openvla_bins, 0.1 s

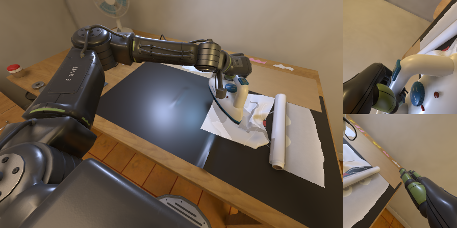R 580 70 323, 6 41 91, 22 -90 39, 30, tips 55 104 74, 27 143 97, 4 154 102, -18 145 97, -39 120 89. L 246 -138 534, 24 11 96, -96 19 22, 0, tips 15 -41 121, 20 -53 123, 5 -58 123, -12 -66 121, -27 -87 110. Head 29 50. Camera 1253, 0 -64 -77

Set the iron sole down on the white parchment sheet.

128 128 128 128 128 128 78 128 128 128 128 128 128 128 128 128 128 128 128 128 128 128 139 132 128 128 128 130 0 128 128 128 128 128 128 128 128 128 128 128 128 128 128 128 128 128
